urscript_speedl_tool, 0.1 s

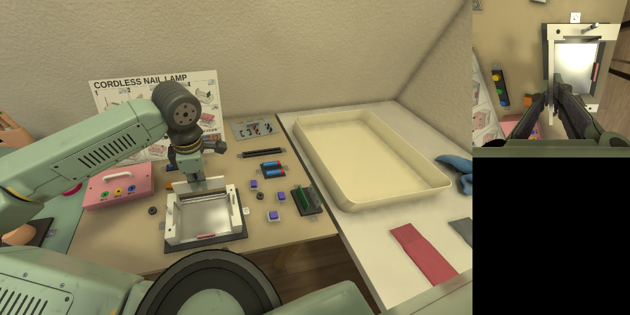R -106 429 288, 0 100 1, 18 0 -98, 6. Base. Camera 544, 0 75 66, 100 0 0

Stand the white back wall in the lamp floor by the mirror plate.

speedl(in_tool([0.004, 0.002, 0.011, 0.00, 0.00, 0.00]), a=5)
rq_move(255)
set_base([0.000, 0.000, 0.00])
